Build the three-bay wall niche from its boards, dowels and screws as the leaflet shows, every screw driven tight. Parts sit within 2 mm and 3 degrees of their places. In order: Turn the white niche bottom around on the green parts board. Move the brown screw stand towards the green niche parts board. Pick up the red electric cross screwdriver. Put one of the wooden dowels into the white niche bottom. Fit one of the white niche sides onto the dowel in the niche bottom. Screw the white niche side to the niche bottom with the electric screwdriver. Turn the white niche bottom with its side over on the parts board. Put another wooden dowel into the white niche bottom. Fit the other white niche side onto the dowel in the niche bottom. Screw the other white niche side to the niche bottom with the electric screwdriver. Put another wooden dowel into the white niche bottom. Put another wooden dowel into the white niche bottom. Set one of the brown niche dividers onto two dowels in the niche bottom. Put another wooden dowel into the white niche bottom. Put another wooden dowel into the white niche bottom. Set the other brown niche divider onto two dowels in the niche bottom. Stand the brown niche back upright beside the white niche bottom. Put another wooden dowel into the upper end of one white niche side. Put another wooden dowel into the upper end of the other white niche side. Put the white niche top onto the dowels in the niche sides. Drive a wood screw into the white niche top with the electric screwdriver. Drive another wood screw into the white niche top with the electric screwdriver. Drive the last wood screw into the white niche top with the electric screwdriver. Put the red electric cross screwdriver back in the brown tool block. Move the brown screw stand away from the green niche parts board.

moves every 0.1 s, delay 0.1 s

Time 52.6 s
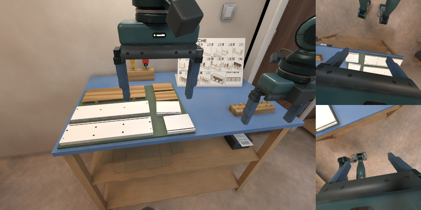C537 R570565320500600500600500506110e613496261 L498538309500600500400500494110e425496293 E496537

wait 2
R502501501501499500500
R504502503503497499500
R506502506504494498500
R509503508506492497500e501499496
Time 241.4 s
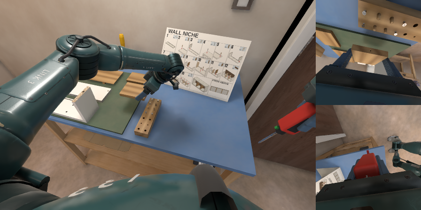C545 R606584303500600500463500407042e627543232 L491609376441577524462500407087e459541333 E521545

E630465
E605472
E571481
hold
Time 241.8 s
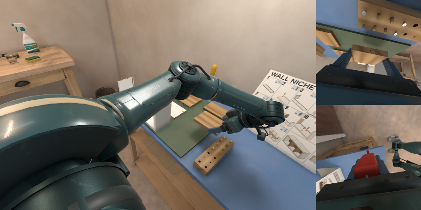C537 R628587230500600500418500442042e607546159 L571612354464577552418500443087e521544335 E554537

hold
hold
hold
hold
hold
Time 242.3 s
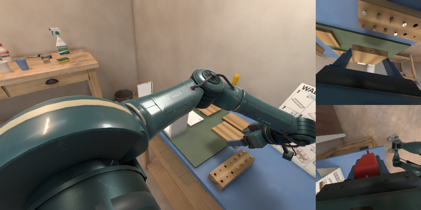C536 R628587223500600500415500447042e603546153 L578612349467577554415500448087e527544334 E558536

hold
L499492506503494495500
L498484514507487489500
L494479528510481484500
L490480539512478482500
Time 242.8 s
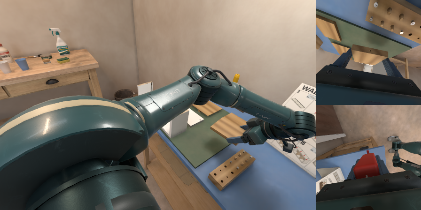C536 R628587223500600500415500447042e603546153 L577607356468577556426517435087e523542337 E558536

L486482547513477480500
L482485549513477480500
L478486550513476480500
L476488549513476480500
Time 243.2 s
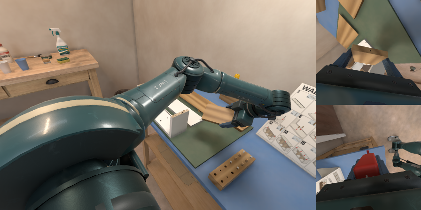C536 R628587223500600500415500447042e603546153 L571601374471576558457544421087e516539343 E558536

L473490548513476479500
L471491546513476479500
L468492543514476480500
L465493541514476480500
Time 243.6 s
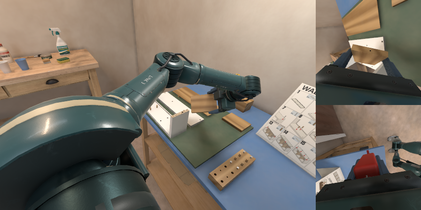C536 R628587222500600500415500447042e603546153 L557596397472573562510567426087e500538352 E558536

L463494537513476480500
L461495535513476480500
L460496531513476480500
L457497529513476480500
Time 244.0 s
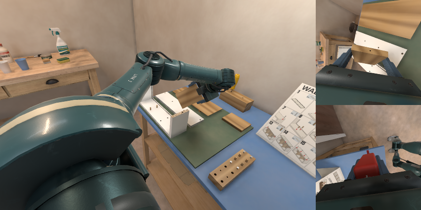C536 R628587222500600500415500447042e603546153 L541594412470569566554569452087e487539356 E558536

L455498525513476480500
L454499522513476480500
L453501518513475480500
L452502515513475479500
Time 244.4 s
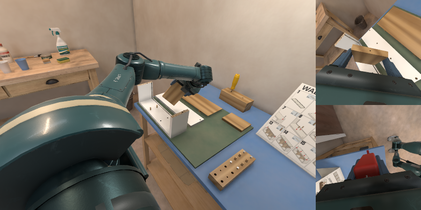C536 R628587222500600500415500447042e603546153 L524594421467567567581556484087e475540357 E558536

L453503511513476480500
L453504507513476480500
L455507504513476480500
L459510501512476480500
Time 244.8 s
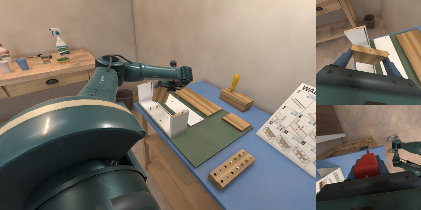C536 R628587223500600500415500447042e603546153 L501596426463565567593523529087e456543356 E558536

L471511499511479483500
L484510498508485488500
L493506499505491493500
L498502500
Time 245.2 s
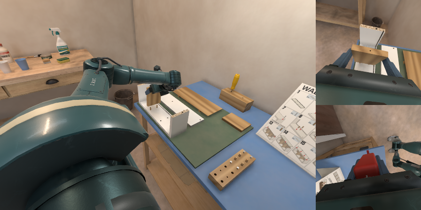C536 R628587222500600500415500447042e603546153 L493600426460564565586501551087e451543355 E558536

hold
hold
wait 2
L500504499500501499500
L499508499
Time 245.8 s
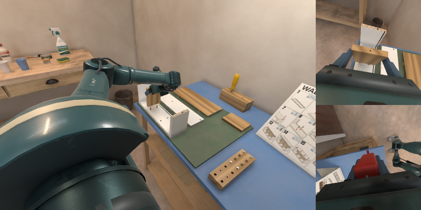C536 R628587223500600500415500447042e603546153 L492600426460564565585500552087e451544355 E558536

L499509499
L500507500
L500506500
L500508500
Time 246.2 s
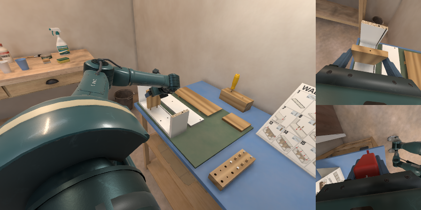C536 R628587223500600500415500447042e603546153 L492604425461565566586499552087e451544355 E558536

L500510500e503498501
L500515500
L500518500
L500521500
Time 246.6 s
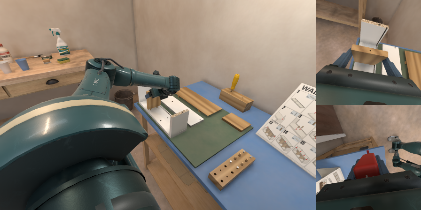C535 R628587223500600501415500447042e603546154 L492605426460563567586499552088e453544356 E558536

hold
L500516500
L500508499496501498500
L500500499
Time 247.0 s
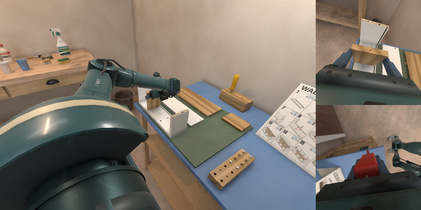C535 R628587223500600501415500447042e603546154 L492606427460562568586499552088e453544357 E558536

L500498499
hold
hold
hold
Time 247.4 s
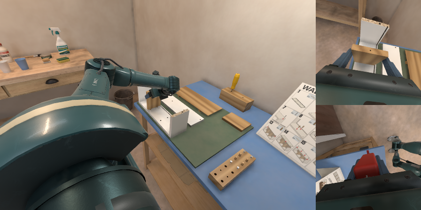C536 R628587222500600500415500447042e603546153 L492606425461564566586499551087e452544355 E558536

L500498500499500500510
hold
hold
hold
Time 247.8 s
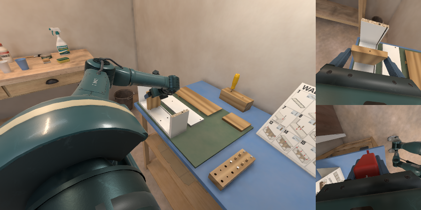C536 R628587223500600500415500447042e603546153 L492605426461565566586499551097e452544355 E558536

L499499500
L499490500
L500480500
L501476499
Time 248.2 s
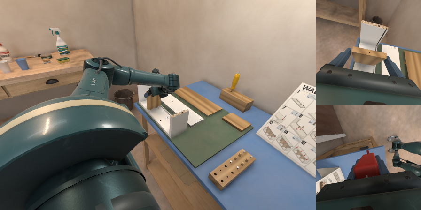C536 R628587223500600500415500447042e603546153 L492601426461565566586499551097e451543355 E558536

L500477499501500500500
L499486500
hold
hold
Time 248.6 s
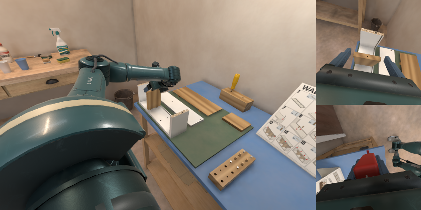C536 R628587223500600500415500447042e603546153 L492594425461564566586499551097e449542354 E558536

L500500500
hold
hold
hold
L501500500
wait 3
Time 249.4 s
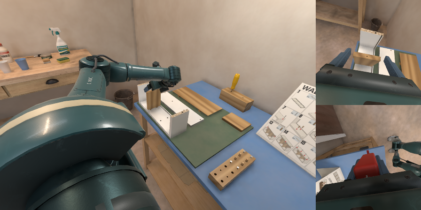C536 R628587223500600500415500447042e603546153 L493594425461564566586499551097e449542354 E558536

L500499500494501497460
L501497500488501493460
L500497500482500489460
L499498500478499487460
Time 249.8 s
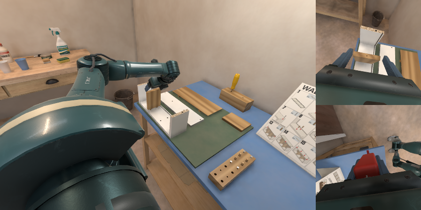C536 R628587223500600500415500447042e603546153 L493593425468577555586499551080e448541354 E558536

L498500501475499485460
L499501501475500485460
L500501500475500485460
L500502499476500485463
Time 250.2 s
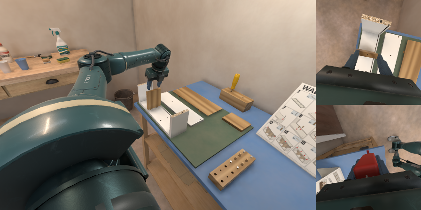C536 R628587223500600500415500447042e603546153 L492594426487597522586500552044e452540355 E558536

L500503499480500488500
L500503499486500492500
L500502499493500496500
L500501500498500498500
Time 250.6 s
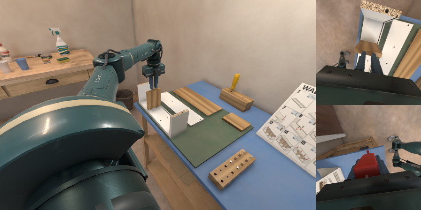C536 R628587222500600500415500447042e603546153 L492595425500600500586500551016e461540357 E558536

hold
hold
L499505500500500501500
L499511500
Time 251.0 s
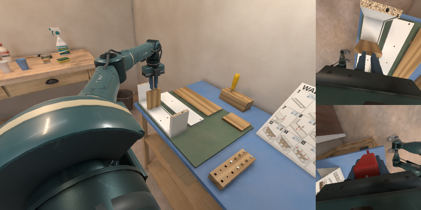C536 R628587223500600500415500447042e603546153 L492596425500600500586500551016e461540357 E558536

L499515500
L500518500
L499532500500500501500
L499547501
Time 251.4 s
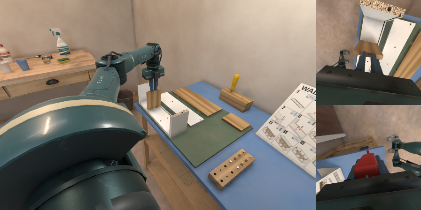C535 R628587223500600501415500447042e603546154 L492599427501600501586499551016e462542359 E558536

L499546501
L500507505499500500500
hold
hold
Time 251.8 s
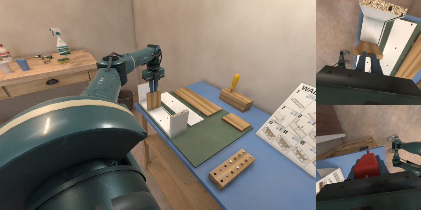C536 R628587223500600500415500447042e603546153 L492599426500600501586499551016e462542357 E558536

hold
L500507502
L500505502
L500500502
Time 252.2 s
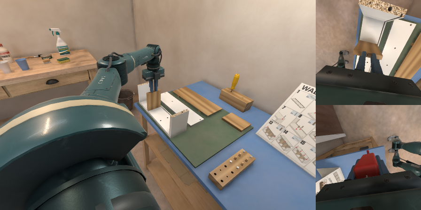C536 R628587223500600501415500447042e603546153 L492600427500600501586499551016e462542358 E558536

L497496500
L489498493500500500500
L484502488499500500500
L489507492
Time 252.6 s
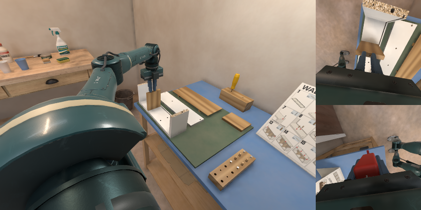C536 R628587223500600500415500447042e603546153 L489599424500600501586499551016e458542357 E558536

L497515498
L499534500
L499549500
L500505505499500500500
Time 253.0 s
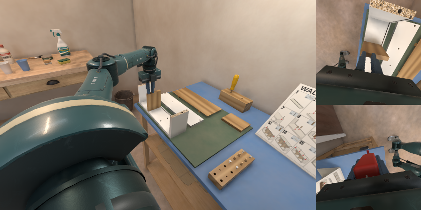C535 R628588224500600502415501447042e603546156 L488601426501600502586498551015e456543359 E558536

L500506506
hold
L500506505500500500500
hold
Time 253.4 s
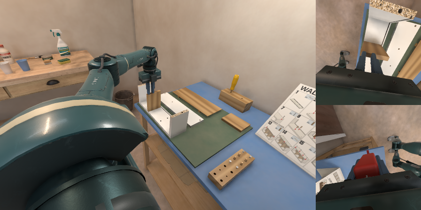C535 R628588223500600501415500447042e603546154 L488600424500600501586500551015e456542357 E558536

hold
L499503500
L499497501
L507495505
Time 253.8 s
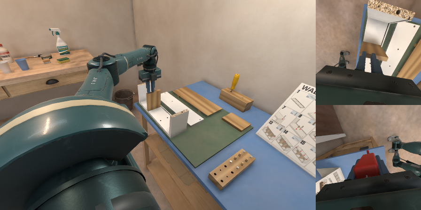C536 R628587222500600500415500447042e603546153 L488600424501600501586499551016e455542356 E558536

L519496511
L527499515499500499500
L519504510
L507510503
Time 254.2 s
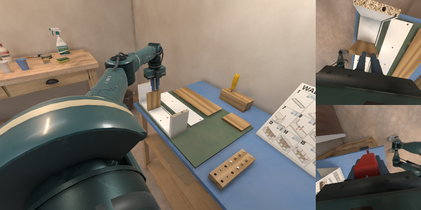C536 R628587223500600500415500447042e603546153 L496599429502600500586499551016e468542357 E558536

L499521501
L499534501
L499538501
R500499506 L500507505499500500500
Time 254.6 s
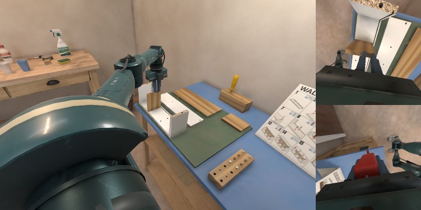C535 R628588223500600501415501447042e603546155 L497601431502600502586497551015e475544360 E558536

L500507506
hold
hold
hold
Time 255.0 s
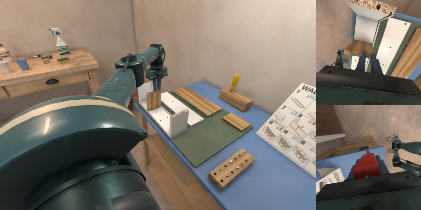C536 R628587223500600501415500447042e603546153 L497600430502600501586498551015e476543358 E558536

L499502501
L498497500
L489496494500500500500
L480498486500500501500
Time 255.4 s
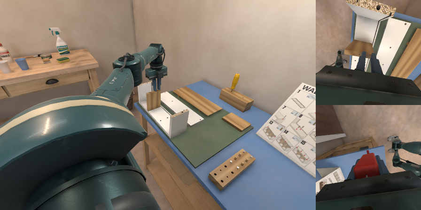C536 R628587223500600500415500447042e603546153 L495599429502600501586498551016e469542357 E558536

L475500482499500501500
L481503485499500501500
L491507492
L498518497
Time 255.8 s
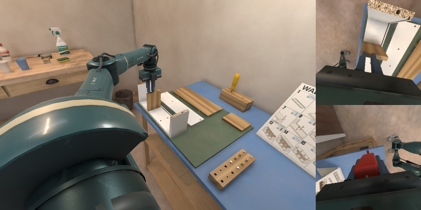C536 R628587223500600500415500447042e603546153 L488600423500600500586500551016e455542356 E558536

L500536500
L500549500
R500499506 L500506505499500500500
hold
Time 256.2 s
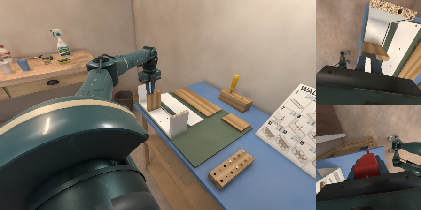C535 R628588223500600501415500447042e603546154 L488601424501600501586499551015e455543357 E558536

hold
hold
hold
L500500501
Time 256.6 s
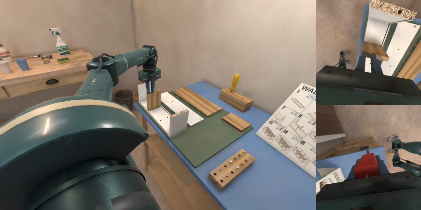C536 R628587223500600501415500447042e603546153 L488600424501600501586499551016e455543356 E558536

L502495502
L515494508
L528497514500500500500
L525504512499500501500
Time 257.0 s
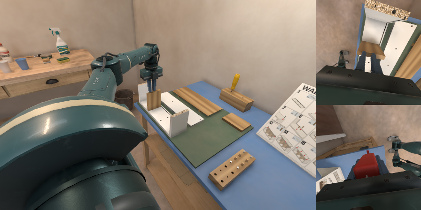C536 R628587223500600500415500447042e603546153 L494599427501600501586499552016e465543357 E558536

L511509505
L501519501
L499533500
L498539501
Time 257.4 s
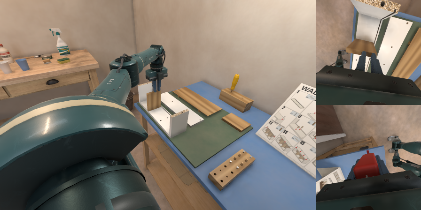C535 R628587223500600501415500447042e603546154 L497601429501600501586498552015e472544359 E558536

L500506505499500500500
R500498508 L500508506
L501508504
hold
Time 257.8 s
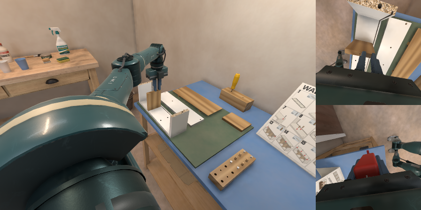C536 R628587223500600500415500447042e603546153 L497600429501600501586499552015e473543358 E558536

hold
L502495498500500500503
L506484493
L515481481
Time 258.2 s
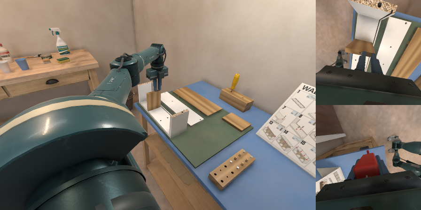C536 R628587223500600500415500447042e603546153 L498599428501600501586499552018e472543357 E558536

L524486470
L531493463500504501500
L535497459501509502500
L537499455502515503500
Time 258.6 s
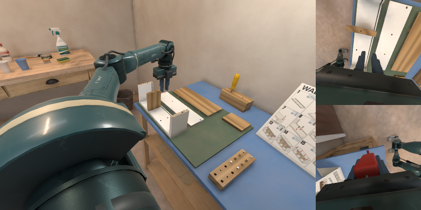C536 R628587223500600500415500447042e603546153 L509594415500600502588499548018e461541357 E558536

L537501455503519504500
L538503455503521505500
L538505456503523504500
L538506456503524503500e515499502
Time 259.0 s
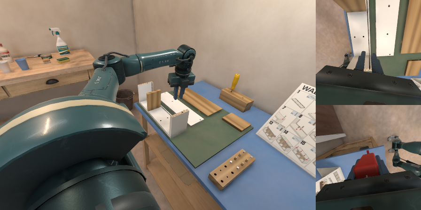C536 R628587223500600500415500447042e603546153 L525594396495600508598503522018e460542357 E558536

L539507456503525503500e520498502
L539507456503525502500
L539509456502526501500
L539510456502526500500
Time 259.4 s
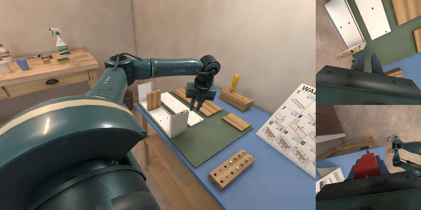C536 R628587223500600500415500447042e603546153 L541598377496599515599507485018e468542357 E558536

L539511456502526499500
L539512456501526499500
L538514456500526498500
L538517456500526497500
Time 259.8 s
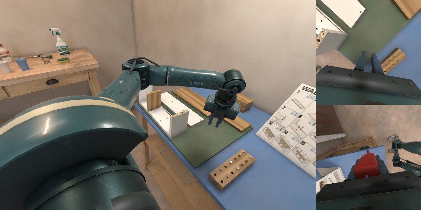C536 R628587223500600500415500447042e603546153 L558602357503598518585507448018e480545357 E558536

L538519457499526496500e530508493
L537523457498524496500e531509491
L535526460498520496500
L528530467499514496500
